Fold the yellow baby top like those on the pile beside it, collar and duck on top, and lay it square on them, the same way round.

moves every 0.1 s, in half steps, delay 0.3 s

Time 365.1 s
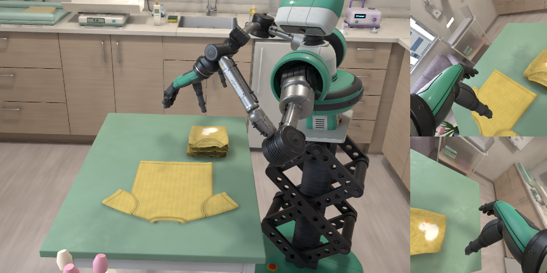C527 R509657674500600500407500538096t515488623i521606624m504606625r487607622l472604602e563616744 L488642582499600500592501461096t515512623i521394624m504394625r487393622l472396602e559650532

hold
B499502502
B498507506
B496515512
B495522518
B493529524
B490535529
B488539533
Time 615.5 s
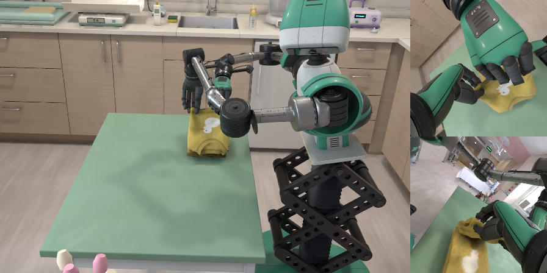C527 R522673640499590457488457410003t516543622i523562626m504560626r487555622l473556609e578647747 L495673641500593463500463407003t517459623i519441626m504443626r487449622l472447609e526643565

R501522520498500500500 L501524520494500501500t502473487
R500522518498500498500 L500522518496500501500
R500524516496500501500 L500522516496500501500
R500524514 L500522512496500501500
R502522512 L500522512496500501500
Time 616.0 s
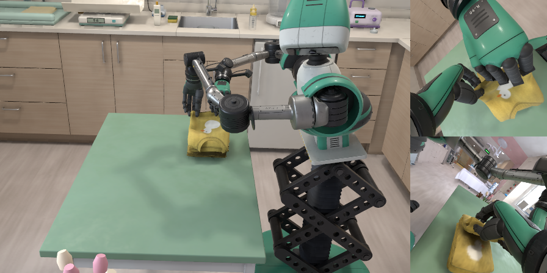C527 R522679646499589455488455412003t517543622i523562626m504560626r487555622l473556609e583646748 L495679647500591458500458409003t516459623i519441626m504443626r487449622l472447609e526644572

R501520508 L501522508496500501500
R501518506 L501520506
R501518504 L501516504498500500500
R501514504 L501514504498500500500
R500508502
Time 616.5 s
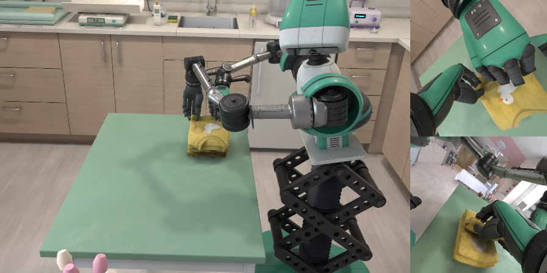C527 R522685649499588453488453412003t517543622i523562626m504560626r487555622l473556609e585646749 L496685649499589454500454411003t516459623i519441626m504443626r487449622l472447609e526645576

L500502500
hold
hold
hold
hold
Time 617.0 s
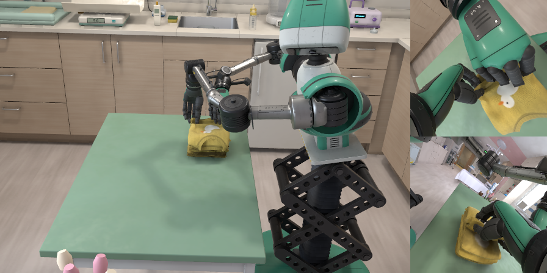C527 R522688650499588453488453412003t517543622i523562626m504560626r487555622l473556609e585647749 L496688650499589454500454411003t516459623i519441626m504443626r487449622l472447609e527646576

R500496502 L500498502
R501494504 L501496504
R501494506 L501494506e497486508
R501494508 L499492508e499482508
R501494510 L499492510e499482510
R501496510 L502496512e499484510
R499498510 L502498512e499486510
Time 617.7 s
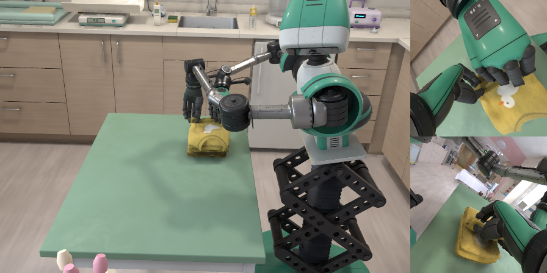C527 R522687651499588453488453412003t517543622i523562626m504560626r487555622l473556609e586646749 L495687651499588453501453412003t516459623i519441626m504443626r487449622l472447609e527644578

R500498512 L500498512e500486512
R500498512 L500500512e500486512
R502500512 L500500512e500486512
R502502512 L500502512e500488512
R502504512 L500502512e502488512
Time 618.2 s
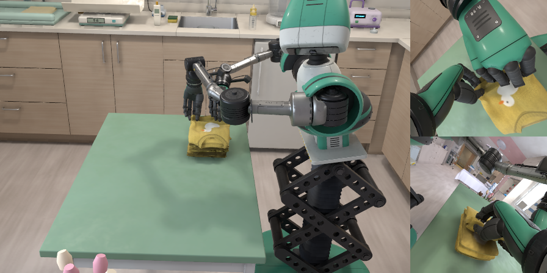C527 R522686654499588453488453412003t517543622i523562626m504560626r487555622l473556609e587644750 L495686654499588453500453412003t516459623i519441626m504443626r487449622l472447609e527640580

R499504510 L501504510e501490510
R501502508 L501502508e501490508
R501502504 L501502504
hold
hold
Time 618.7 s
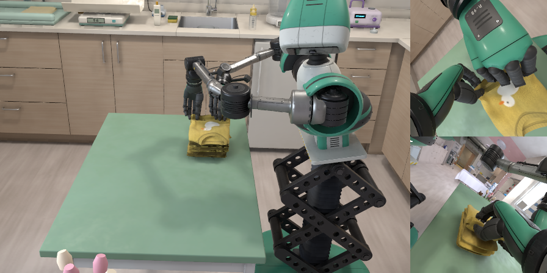C527 R522687656499588453488453412003t517543622i523562626m504560626r487555622l473556609e589643750 L496687657499589453500453411003t516459623i519441626m504443626r487449622l472447609e527637583

hold
R500504500 L500504500
R500508502 L500508498
R500512502 L500512498
R500510502 L500510500t502474487
R502506498504498499500t501516493i498485494m501492496r500501500l499501500 L501506506502500500500t501481492i501514495m500507497r500498500l500498500
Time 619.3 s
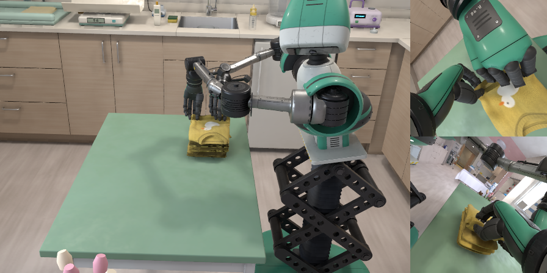C527 R522688657499588453488453412003t517543622i523562626m504560626r487555622l473556609e589643750 L496688658499589454500454411003t516459623i519441626m504443626r487449622l472447609e527637583

R502502498508500499500t499501499i498493497m501497498r500504500l499505500 L501502510506500501500t500495498i502506498m500502498r500494500l500494500
R500500500512500500500t499489502i499501499m500503499r500508499l499508500 L501502510512500500500t499509501i502497499m500495499r500488500l500489500
R500500502514500500500t499490502i499499499m500501499r500505500l500506500 L501500506514500500500t498506501i501500499m500499499r500494500l500494500
R500498502514500500500t499486502i500506500m500507500r500508500l500507500 L499500504514500500500t498511501i500494500m500493500r500492500l500493500e495502478
R501498504514500500500t499492501i500503500m500503500r500504500l501504500 L499498504514500500500t499506500i500497500m500497500r501497500
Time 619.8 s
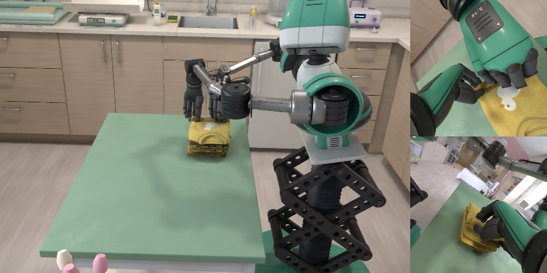C527 R522690657499590457488457411005t516540622i521561625m504560626r487557622l472559609e588643750 L496690659499590456500456410005t517461623i521441626m504442626r487445622l472443609e527639582

R501498504512500500500t500493500i500507500m500507500r500507500l501508500 L501498506514500500500t500508500i500492500m500492500r501492500l500492500
R501498504512500500500t500499500i500502500m500502500r500503500l500504500 L501498504514500500500t500501500i500498500m500498500r500497500l500497500
R501498504512500500500t500496500i500505500m500505500r500506500l500506500 L503500504512500500500t500505500i500494500m500494500r500493500l500493500
R501496504510500501500 L500500502510500501500t500504500
R500498502r500503500 L500500502m500496500
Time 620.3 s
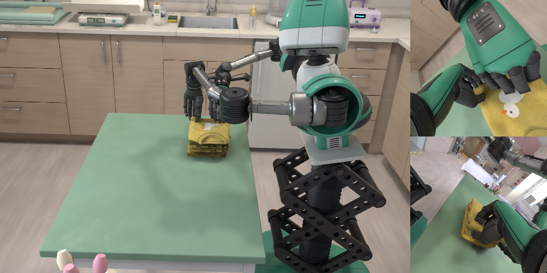C527 R522690659499595468488468406027t515525624i521567625m504567625r487568622l473569610e587644750 L496690661499595469501469405025t515473624i521434625m504434625r488433622l472432609e526641577

R500500502502500500500
hold
hold
hold
R500490498 L500490500
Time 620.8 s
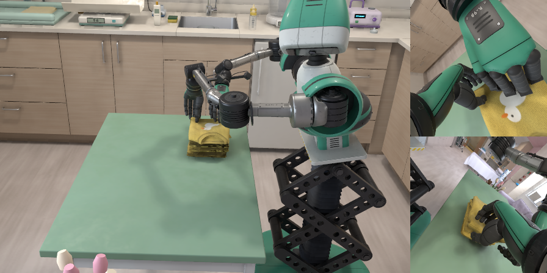C527 R522690660500597474488474404034t514522624i521571625m504571625r487572622l473573610e586644749 L496690662499597474501474403033t515477624i521429625m504429625r488428622l472427609e526642575

R500482498 L500482500
R502478500 L502478500
R502478500 L502478500e500484500
R502474500 L500474500e500482500
R500472500 L500472498e500484500
R500472500 L502472498
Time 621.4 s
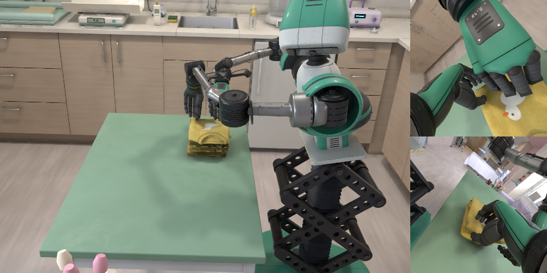C527 R522686660499597474488474404034t514522624i521571625m504571625r487572622l473574610e586643750 L496686662499597474500474403033t515477624i521429625m504429625r488428622l472427609e526640575

R500470500502502500500 L499470496502496500500
R500468500504506499500 L499468496504492499500
R500466500504510499500t500498500i500503500m500503500r500502500l500503500 L501466494504490501500t500503500i500497500m500497500r500497500l500497500
R500468502504510497500t500497500r500503500 L503468490504490501500
R503468504504510497500r500502500 L502468488504488501500t500503500
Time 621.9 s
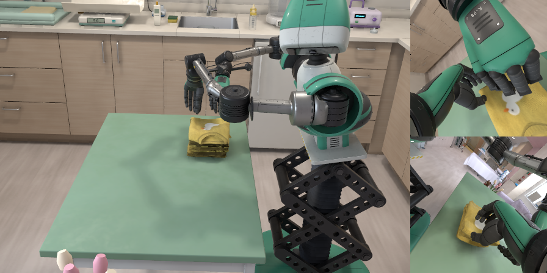C527 R523679660499597475487475404034t515522624i521571625m504571625r487572622l473574610e586641750 L496679662500597475502475403033t515477624i521429625m504429625r488428622l472427609e526636574

R501468504506510499500t501496500i500504500m500504500r500504500l500504500 L502468486506488501500t500504500i500496500m500496500r500497500l500496500
R501468504506510499500t501498500i500503500m500502500r500502500l500503500 L502468482506488501500i500497500m500498500l500497500
R501468506506510499500t500494500i500505500m500505500r500505500l500505500 L503468475504488501500t500506500i500495500m500495500r500495500l500495500
R501470508506512497500t500497500i500502500m500502500r500502500l500502500 L504470471504488501500t500503500i500498500m500498500r500498500l500498500e503484463
R501472510506512499500t500494500i500506500m500506500r500506500l500506500 L506472467506486501500t500506500i500494500m500494500r500494500l501495500
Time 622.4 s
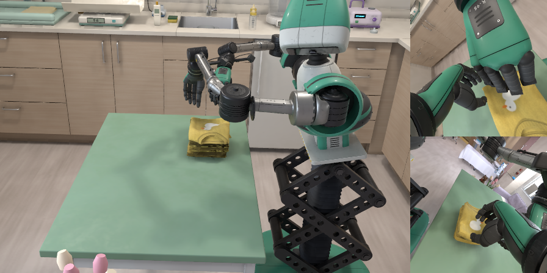C527 R523671661499598479478479405041t515519624i521575625m504575625r487575622l473577610e587639750 L496671659501598479511479403041t515481624i521425625m504425625r488425622l472423609e525634569

R502474512506510499500t500498500i500502500m500502500r500502500l500502500 L507472461506486501500t500502500i500498500m500498500r500498500l500498500
R500474514506510499500t500494500i500506500m500507500r500507500l500506500 L508474455506488501500t500506500i500494500m500494500r500494500l501496500
R500476516506512497500t500498500i500502500m500502500r500502500l500501500 L507476449504488501500t501502500i500498500m500498500r500498500l500498500
R500480518506512497500t500493500i500507500m500506500r500507500l501503500 L508478442504486501500t501507500i500493500m500493500r500493500l501496500
R501480522506510499500t500498500i500502500m500501500r500502500l500501499 L509480436506486501500t500502500i500498500m500499500r500498500l500498500
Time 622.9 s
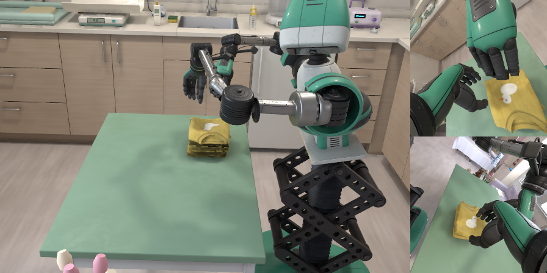C527 R523663664498599485468485407054t515513624i521581625m504581625r487582622l472584610e589636750 L497663650501599485525485404054t514488624i521419625m504419625r488418622l472416610e527631555

R501482524506510499500t500493500i500506500m500506500r500506500l500505499 L511482430506488499500t500506500i499494500m500494500r500494500l500496499e526496428
R502486526506510499500t500498500i500502500m500503500r500502500l500502500 L509484422504488499500t500502500i499498500m500498500r500498500e532498425
R500488528506510499500t500493500i500507500m500507500r500507500l500505499 L511484416504488501500t500507500i500493500m500493500r500493500l500493497e538504424
R500490530504510497500t500497500i500502500m500503500r500502500 L512488412504488501500t500502500i500498500m500498500r500498499l500497499e544508425
R502492530504510497500t500493500i500507500m500507500r500507500l500507497 L513488407504488499500t500507500i500494500m500494500r500494499l500494498e552508424
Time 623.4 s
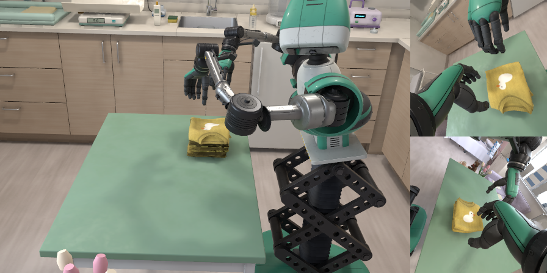C527 R523658669498599490459490409065t515507625i521587625m504587625r487588622l473589609e592634751 L499658635501600490535490407066t515493624i521413625m504413625r488412622l473411609e531631540

R502494532506510499500t500497500i500503500m500503500r500503500l500504498 L515490403504490499500t500503500i500498500m500498500r500498500l500498500e560508425
R501494534506510499500t500493500i500506500m500507500r500507500l500506497 L517494401504490499500t500507500i500493500m500493500r500493500l500495498e569508426
R501496536506508499500t500497500i500503500m500503500r500503500l500503499 L516496399504490499500t500502500i500498500m500497500r500497500l500498499e575508431
R501500534504508499500t500494499i499503501m500507500r500507500l500504498 L514496399504492499500t500506500i500497501m500493500r500493500l500494497e580506436
R501500534504508499500t500497499i500503500m500503500r500503500 L512496399502492500500t500503500i500498500m500497500r500497500l500498499
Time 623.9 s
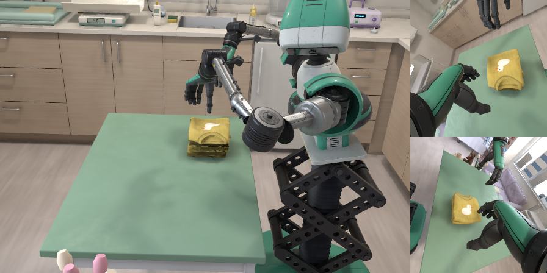C527 R523656678499600495449495414083t515498625i521596625m504596625r487596622l473597606e599630751 L502654608501600495546496411081t515502624i521405625m504405625r487404622l473404607e547633515

R500502532504506497500t501494499i500506499m500507500r501506500l499505498 L513498403502492500500t500507499i500493499m500492500r500493500l500495497
R500502532504506497500 L512500408502492500500
R500502530504506499500m500503500l500502499 L513502415502494500500
R502502526 L510500428502494500500
R502502514502502500500 L506498457i500497499
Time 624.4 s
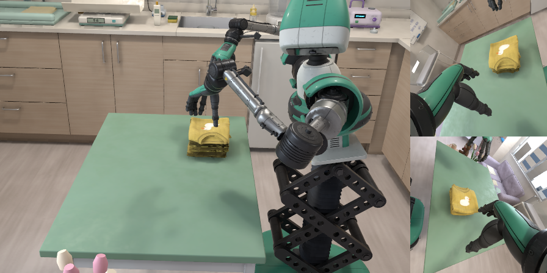C527 R523656686499600498444498417095t515491624i521600626m504603625r487604622l472602603e605628751 L505654584500600499553499415095t515509624i521401626m504398626r487397622l472399604e565635502

R501500506 L502500484l500500501
hold
hold
Ll500499500
hold
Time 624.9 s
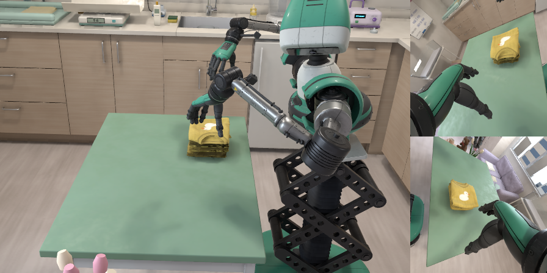C527 R524656692500600500441500419096t516489623i521604625m504606625r488607622l472604602e609626750 L507654569500600500556501417096t515512623i521395624m504393626r487393622l472395602e578634497

hold
hold
hold
hold
hold
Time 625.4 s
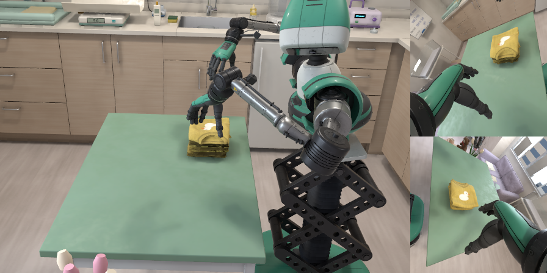C527 R524656692500600500441500419096t516489623i521604625m504606625r488607622l472604602e609626750 L507654569500600500556500417096t515512623i521394624m504393626r487393622l472396602e577634497

hold
hold
hold
hold
hold
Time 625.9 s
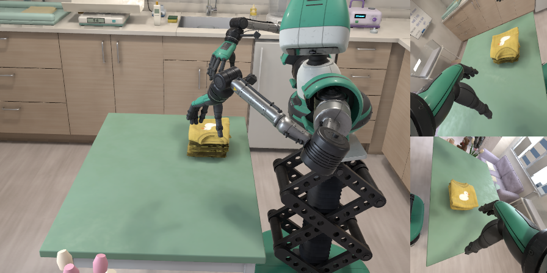C527 R524656692500600500441500419096t516489623i521604625m504606625r488607622l472604602e609626750 L507654569500600500556500417096t515512623i521394624m504393626r487393622l472396602e577634497

hold
hold
hold
hold
hold
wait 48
done
